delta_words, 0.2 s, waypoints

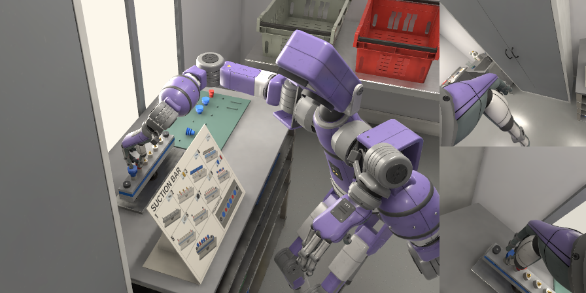R -277 1075 1278, 0 100 -1, -97 1 23, 3, tips 15 35 125, 25 61 128, 5 44 119, -10 41 61. L 212 812 688, 0 100 0, 87 0 49, 96, tips 15 12 123, 21 -106 124, 4 -106 125, -13 -107 122. Base. Camera 2033, 0 62 79, 100 0 0

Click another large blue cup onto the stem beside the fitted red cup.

R right 0 open 57t500457499i492542497m500498458r500499505 L right 0 tipaway 0 B500500500
